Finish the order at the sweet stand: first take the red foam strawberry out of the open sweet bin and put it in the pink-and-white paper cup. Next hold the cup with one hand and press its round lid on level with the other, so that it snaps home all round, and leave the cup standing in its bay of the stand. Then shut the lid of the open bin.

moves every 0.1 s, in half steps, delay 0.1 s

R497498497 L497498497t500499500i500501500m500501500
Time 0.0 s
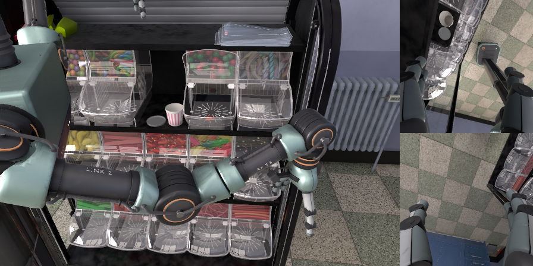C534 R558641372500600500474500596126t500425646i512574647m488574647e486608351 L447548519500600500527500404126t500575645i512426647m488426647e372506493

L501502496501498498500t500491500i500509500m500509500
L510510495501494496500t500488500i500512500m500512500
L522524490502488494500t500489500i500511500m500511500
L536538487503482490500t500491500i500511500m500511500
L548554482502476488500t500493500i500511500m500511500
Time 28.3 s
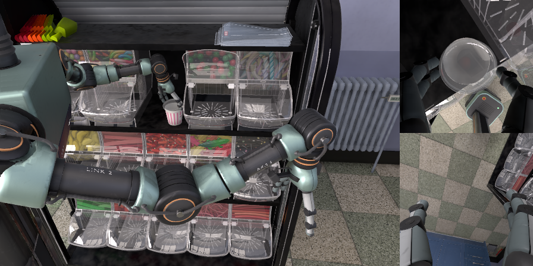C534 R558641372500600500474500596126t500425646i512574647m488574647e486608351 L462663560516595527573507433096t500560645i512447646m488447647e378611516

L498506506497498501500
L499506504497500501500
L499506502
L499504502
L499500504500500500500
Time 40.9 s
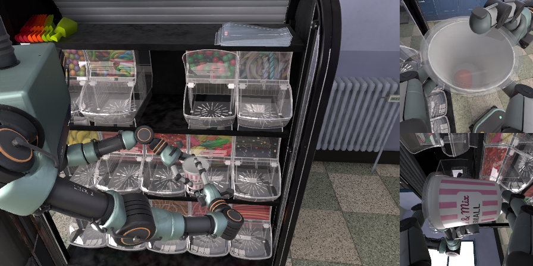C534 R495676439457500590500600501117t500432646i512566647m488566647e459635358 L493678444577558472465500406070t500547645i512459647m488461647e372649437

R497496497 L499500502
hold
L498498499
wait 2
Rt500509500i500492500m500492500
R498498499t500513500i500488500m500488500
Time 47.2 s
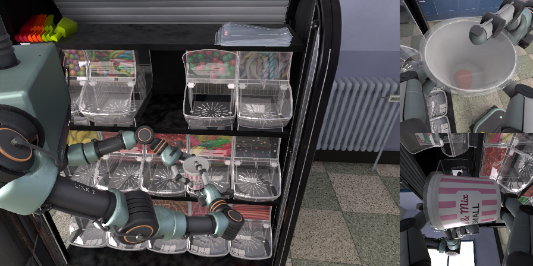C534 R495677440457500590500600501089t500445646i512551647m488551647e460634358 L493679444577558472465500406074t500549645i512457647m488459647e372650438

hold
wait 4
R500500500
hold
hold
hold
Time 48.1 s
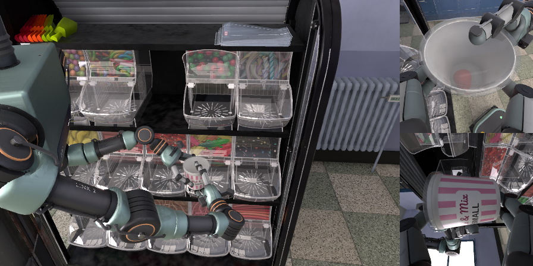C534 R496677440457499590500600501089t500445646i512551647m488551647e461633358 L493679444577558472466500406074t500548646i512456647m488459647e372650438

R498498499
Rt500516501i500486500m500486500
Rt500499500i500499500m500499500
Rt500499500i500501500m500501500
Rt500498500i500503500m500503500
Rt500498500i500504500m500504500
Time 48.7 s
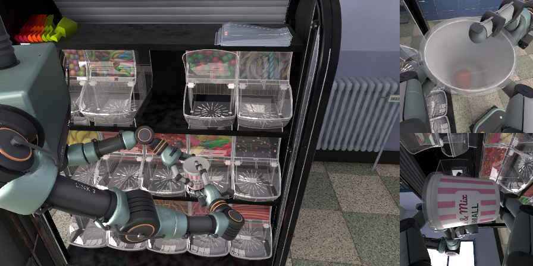C534 R496677440457500590500600501093t500442645i512553647m488552647e461633358 L493679444577558472465500406073t500548646i512456647m488459647e372650438

Rt500494500i500508500m500509500
Rt500494500i500508500m500509500
Rt500496500
Rt500499500
Rt500501500
hold
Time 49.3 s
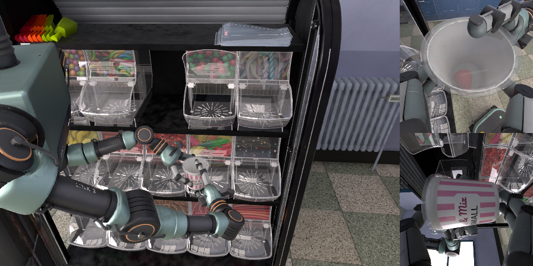C534 R496677440457500590500600501109t500436645i512562647m488562647e461633358 L493678444577558472465500406071t500548645i512458647m488461647e372649437

hold
R498496499
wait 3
R497496495t500496500i500505500m500505500
R499496491
R499498483t500496500
R502498473m500501500
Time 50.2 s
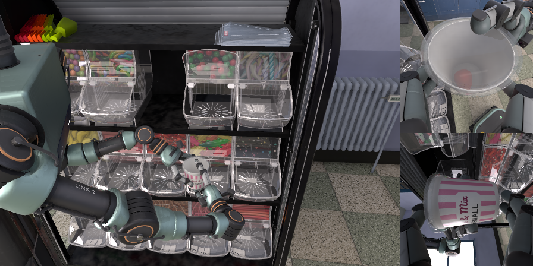C534 R496677439457500590500600500116t500433645i512566647m488567647e461634358 L493678444577558472465500406070t500548645i512459647m488461647e372649438

R504498457
R506496443
R505496428 L497498501500498500500
R504496417 L493498508500496500500
R501496420 L486496525499490502500
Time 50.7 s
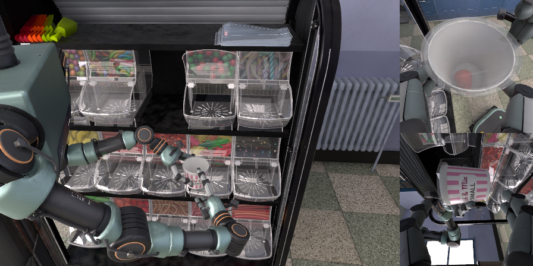C534 R498677422457500591501600500118t500432645i512567647m488567647e456640348 L492678445577558473467500406070t500547645i512459647m488461647e371649438

R500494429500500500500 L478496541497482501500
R500496449 L469496561497474501500
R499496470 L462494576499468502500
R498496487 L457496585499464502500
R497498497 L458496583500464500500
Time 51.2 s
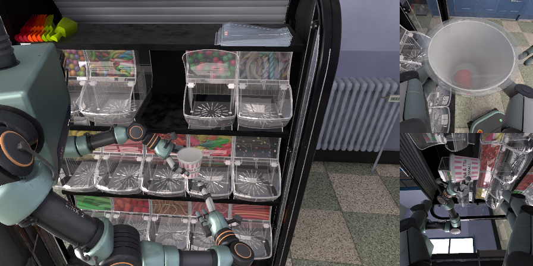C534 R499676410458500591501600500118t500432645i512567647m488567647e454642340 L485677460580559488487498401070t500547645i512459647m488461647e362648447

L461496582503466499500
L462496576502468501500
L464496572500468500500
L464498572500468500500
L464498570501470498500
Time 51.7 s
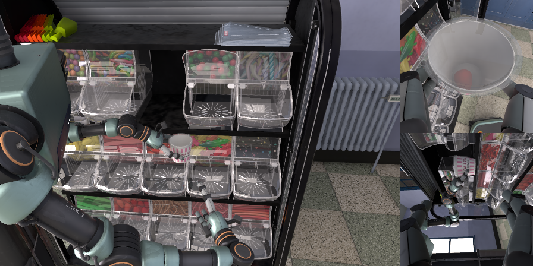C534 R499676410457500591500600500118t500432645i512567647m488567647e454642340 L475677482580559513518498402070t500547645i512459647m488461647e350641465

L465498568501470498500
L464500570500470500500
L463498574500470500500
L462500578500470500500
L464500583500468500500
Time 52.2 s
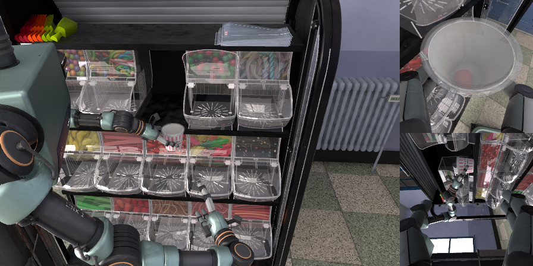C534 R499676410457500591500600500118t500432645i512567647m488567647e454642340 L464677505573559536545498411070t500547645i512459647m488461647e344628485

L467500588500468500500
R499498497 L472498592500470500500
L481498597502472501500
L490498600502472501500
L498500602500476500500
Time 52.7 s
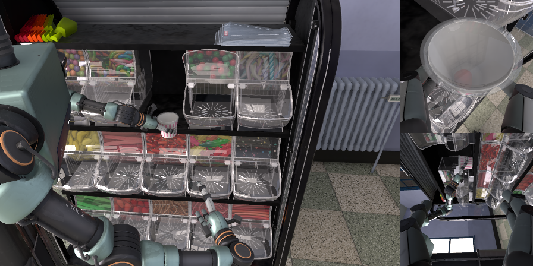C534 R499676410457500591500600500118t500432645i512567647m488567647e454642340 L458677531560559554568499426070t500547645i512459647m488461647e348616502

L502502602500480500500
L504504598500484500500
L502506591500486500500
L501508574502488501500
L501510555502492501500
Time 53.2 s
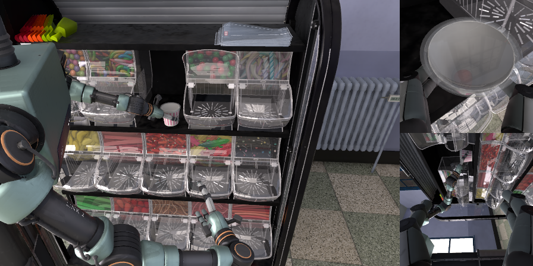C534 R499676410457500591500600500118t500432645i512567647m488567647e454642340 L459679556552559562577499436070t500547645i512459647m488461647e355615507

L501510530501496498500
L498510512
L497508501
L499504497t500493500i500505499m500504500
Lt500498500i500502500m500501500
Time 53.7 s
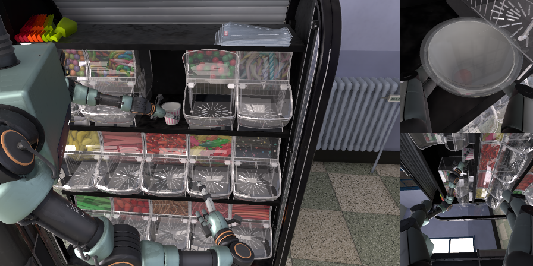C534 R499676410457500591500600500118t500432645i512567647m488567647e454642340 L459683562551559563579498439070t500547645i512459647m488461647e358619505

Lt500501500i500499500m500499500
Lt500502500i500498500m500498500
Lt500503500i500497500m500497500
Lt500504500i500496500m500496500
Lt500513500i500487500m500484500
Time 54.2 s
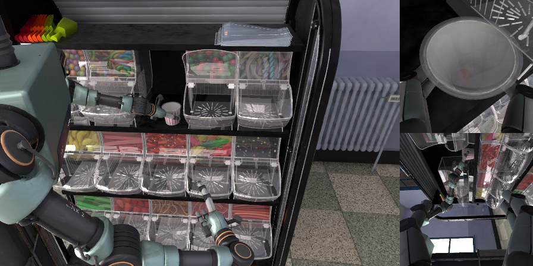C534 R499676410457500591500600500118t500432645i512567647m488567647e454642340 L459683562551559563579498439077t500551645i512456647m488458647e358619505

Lt500511500i500486500m500484500
Lt500506500
hold
Lt500498500
Lt500499500
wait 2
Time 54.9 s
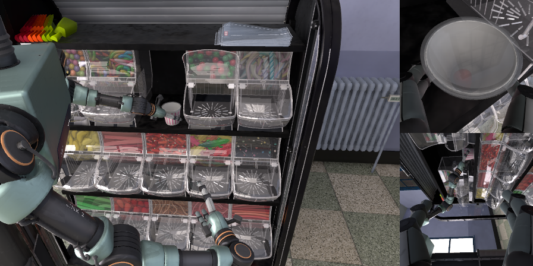C534 R499676410457500591500600500118t500432645i512567647m488567647e454642340 L459683562551559563579498439100t500559646i512442647m488443647e358619505

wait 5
L497496497
hold
hold
hold
L493494489503500503500
L485492482506500508500t500499500
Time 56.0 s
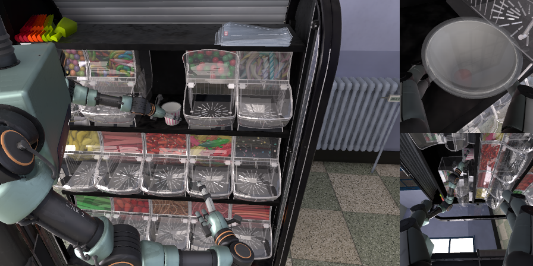C534 R499676410457500591500600500118t500432645i512567647m488567647e454642340 L459683562550559563579498439100t500559646i512442647m488443647e358619505

L473486472509500511500t500495500i500503500m500503500
L466478463514500515500t500497500
L464468461517502518500i500501500m500502500
L470460463520502521500t500495500i500504500m500504500
L483446469522506522500t500497500i500504500
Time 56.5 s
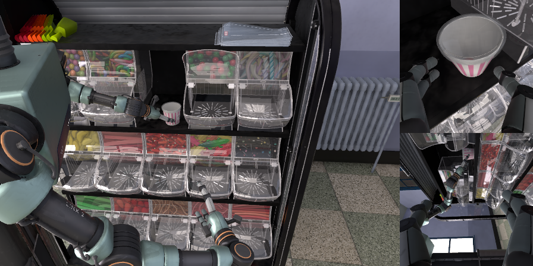C534 R499676410457500590500600500118t500432645i512567647m488567647e454642340 L451678554543557570577516439095t500556646i512444647m488445647e353615506

L497434476523508520500i500504500m500505500
L516420484525512519500t500498500i500505500m500505500
L528414490525514519500t500494500i500505500m500505500
L539406498525516519500t500492500m500505500
L543404504526518517500t500491500i500505500m500505500
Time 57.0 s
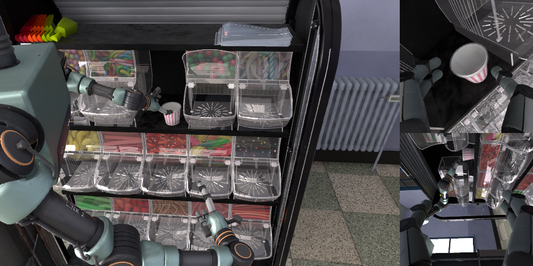C534 R499676410457500591500600500118t500432645i512567647m488567647e454642340 L456655550541547578563547438080t500548646i512451647m488452647e356604514

L546404509527518515500i500505500m500505500
L549402512527518515500t500494500i500508500m500505500
L551402512524520516500t500494500i500505500m500505500
L549406512522520516500t500491500i500508500m500509500
L549410512521520513500t500496500i500505500m500505500
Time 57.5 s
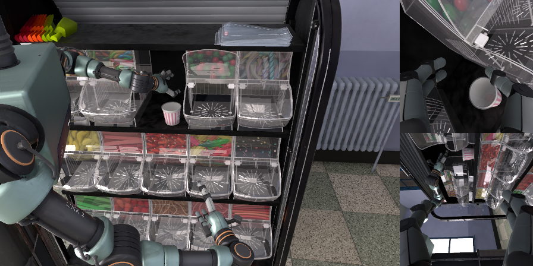C534 R499676410457500591500600500118t500432645i512567647m488567647e454642340 L468632554548537580545567441064t500540646i512459647m488458647e363594521

L547422511518520510500t500495500i500508500m500508500
L545440511513520506500t500495500i500505500
L542458507508520502500i500505500m500505500
L537476504501518498500t500496500i500505500m500505500
L531486502497516497500i500501500m500501500
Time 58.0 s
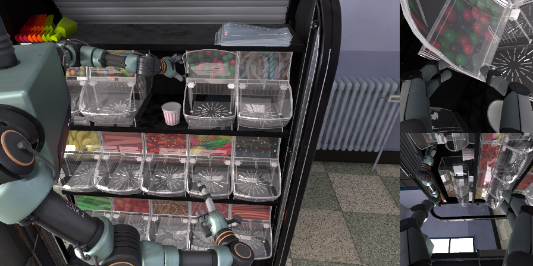C534 R499676410457500591500600500118t500432645i512567647m488567647e454642340 L482616557559532574530577443048t500532646i512467647m488467647e368588524

L521494499497510497500t500495499i500504499m500504499
L511496497499506497500t500498500i500501500m500501500
L504496495t500495499i500504499m500504499
Lt500502500i500501500m500501500
Li500501500
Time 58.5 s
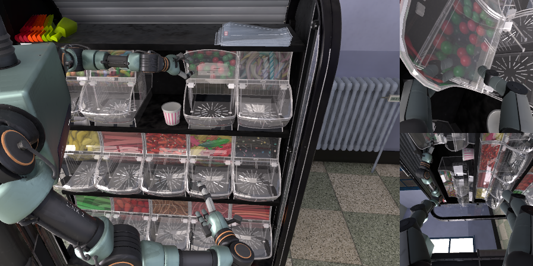C534 R499676410457500591500600500118t500432645i512567647m488567647e454642340 L487615557565532569527575439039t500527645i512471646m488471646e369593523

hold
hold
hold
L494496498
hold
hold
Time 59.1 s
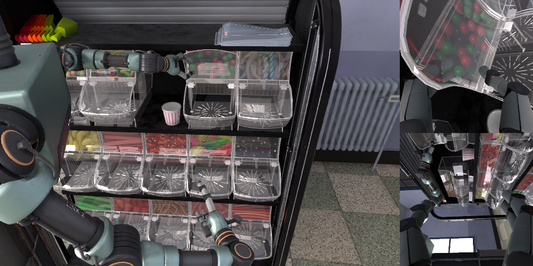C534 R499676410457500591500600500118t500432645i512567647m488567647e454642340 L486615557565532569527575440042t500530645i512471646m488471646e369593523

hold
L494498492503502503500t500496500i500504500m500504500
L492498485504504506500
L490496473510506508500t500496500i500504500m500504500
L487498462515508511500t500496500i500504500m500504500
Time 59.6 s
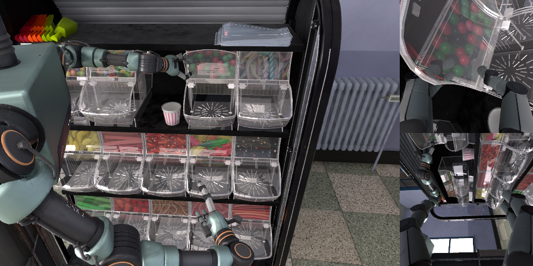C534 R499676410457500591500600500118t500432645i512567647m488567647e454642340 L486615554566532568523578442035t500526645i512474646m488475646e368588524

L485504455518510516500t500496500i500504500m500504500
L485508451520512521500t500499500i500501500m500500501
L485514449520514523500t500496499i500503499m500503499
L486522453518516523500t500496499i500503499m500503499
L489526456516518522500t500499500i500501500m500501500
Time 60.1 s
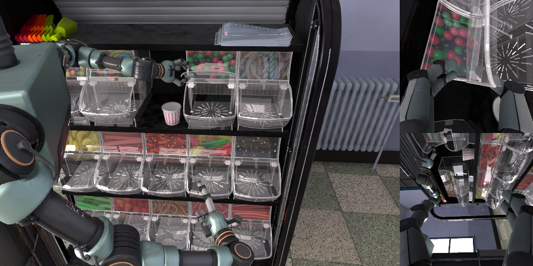C534 R499676410457500591500600500118t500432645i512567647m488567647e454642340 L483619542568533566500590455027t500522645i512478646m488478646e367588523

L490528459514520521500t500497499i500502500m500502500
L492532461512522521500i500501500
L492534466512524521500i500502500m500502500
L492534474513522519500t500497500m500502500
L491534482515520520500t500498500
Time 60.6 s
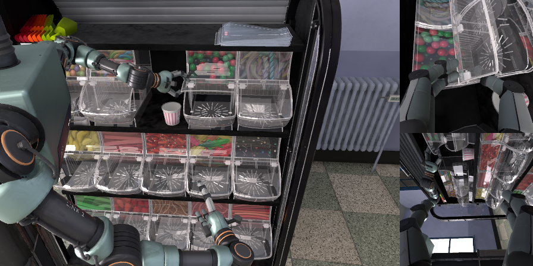C534 R499676410457500591500600500118t500432645i512567647m488567647e454642340 L482628534573538557477592468023t500520644i512480646m488480646e366584524

L486532491518518521500t500501500i500499500m500499500
L484528499522514522500t500505501i500496501m500495501e496500499
L482522505522510524500t500507501i500494501m500493501e491518495
L481518506521508526500t500506501e491518495
L483520507522510524500t500505500e489520494
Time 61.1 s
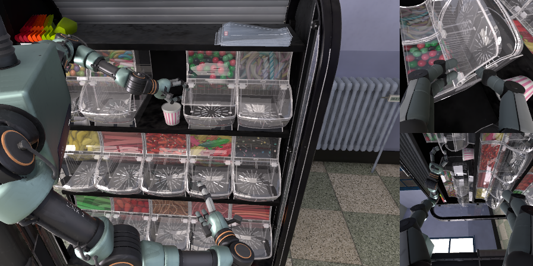C534 R499676410457500591500600500118t500432645i512567647m488567647e454642340 L479637533572543555455589489032t500525645i512476647m488476647e366583524

L485524506522514522500t500502500e486528491
L489524507525518521500e486524491
L494526506525522519500t500499500e488520492
L495524509526522517500
L495520509527522515500
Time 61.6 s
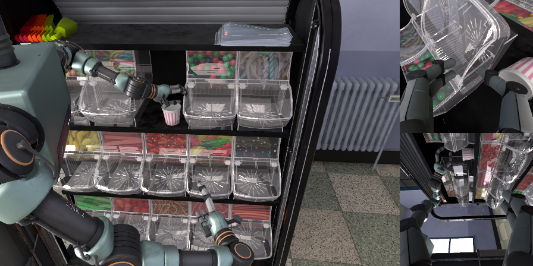C534 R499676410457500591500600500118t500432645i512567647m488567647e454642340 L476645536572545553438576520036t500527645i512475647m488474647e362589522

L496518507523520514500
L494514504519516513500
L495508503514512509500
L496504501509508505500
hold
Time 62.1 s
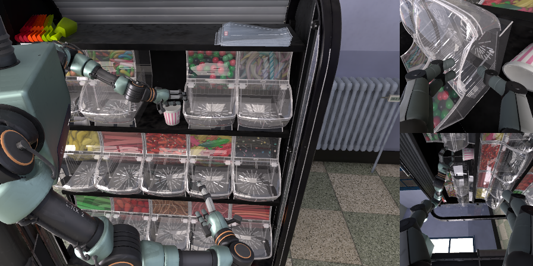C534 R499676410457500591500600500118t500432645i512567647m488567647e454642340 L476649537575543550435565540037t500527645i512472647m488474647e361589522

hold
Li500503499
hold
Lt500504500i500499499m500495500
L494498492t500513500i500490499m500487500
L490498480t500517500i500483499m500483500
L485494463501500498500t500513500i500485500
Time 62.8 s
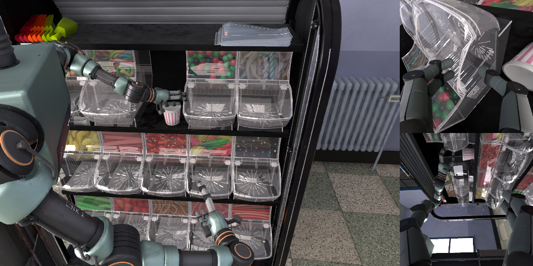C534 R499676410457500591500600500118t500432645i512567647m488567647e454642340 L476649537575544550435565541044t500531646i512470646m488470647e361589522

L480490445501502496500i500492501
L476486431501504496500
L476482425499504496500i500501500
L481478422499506496500
L483474423497508495500
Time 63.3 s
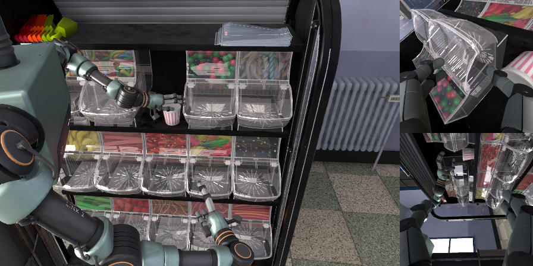C534 R499676410457500590500600500118t500432645i512567647m488567647e454642340 L471647520577541548438566542070t500544646i512457647m488457647e358590520

L485474432497508497500
L488478441497508497500
L491482457499506497500
L494488473499504497500
L496494486
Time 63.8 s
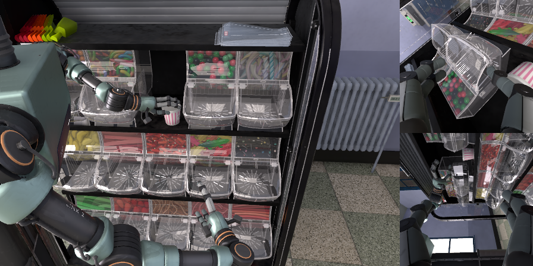C534 R499676410457500591500600500118t500432645i512567647m488567647e454642340 L468642506581540542443569544069t500544646i512457646m488457647e357591519

hold
hold
hold
hold
hold
L499498497
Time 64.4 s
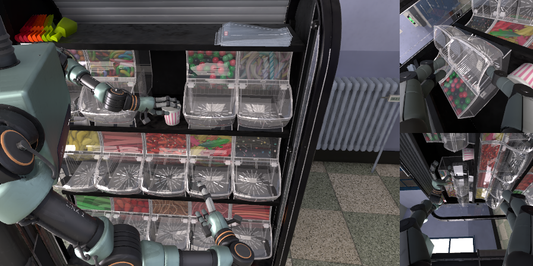C534 R499676410457500591500600500118t500432645i512567647m488567647e454642340 L468641504582540542444570545069t500544646i512457646m488457647e355593518

hold
hold
L498496499
hold
hold
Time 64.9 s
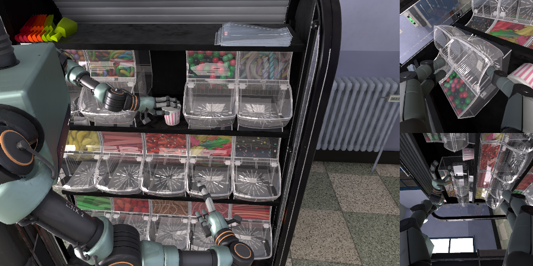C534 R499676410457500591500600500118t500432645i512567647m488567647e454642340 L468641504582540541444569545069t500544646i512457646m488457647e355594518

hold
hold
hold
hold
hold
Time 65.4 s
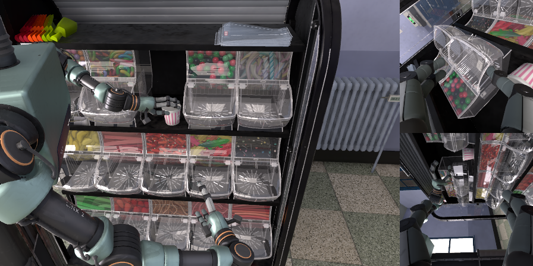C534 R499676410457500591500600500118t500432645i512567647m488567647e454642340 L468641504582540542444570545069t500544646i512457646m488457647e355593518

hold
hold
hold
hold
hold
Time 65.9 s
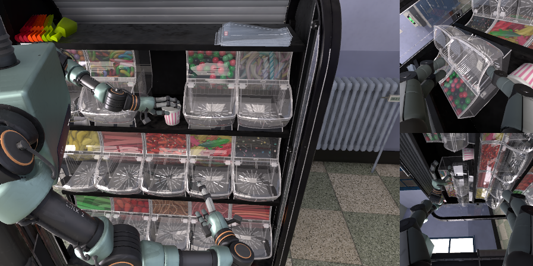C534 R499676410457500591500600500118t500432645i512567647m488567647e454642340 L468641504582540542444570545069t500544646i512457646m488457647e355593518

done
